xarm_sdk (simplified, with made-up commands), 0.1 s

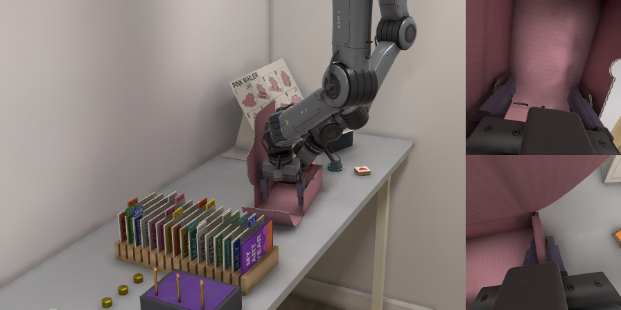R 254 -142 805, 55 -6 -83, -4 -100 5, 15. L 234 25 811, 0 -21 -98, -100 4 0, 91. Base. Camera -181 1647 1552, 31 -89 -34, -95 -32 -3
right.set_servo_cartesian([254.2, -142.3, 805.1, 176.5, -33.4, -0.2])
right.set_gripper_position(134)
left.set_servo_cartesian([234.1, 24.6, 810.8, -179.8, -12.1, -92.1])
left.set_gripper_position(827)
base.move(0.0, 0.0, 0.0)

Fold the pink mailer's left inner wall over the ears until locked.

right.set_servo_cartesian([253.7, -143.2, 797.5, 175.2, -34.8, 0.7])
right.set_gripper_position(96)
left.set_servo_cartesian([233.5, 25.8, 810.8, -179.8, -12.1, -92.0])
left.set_gripper_position(833)
base.move(0.0, -0.1, 0.0)
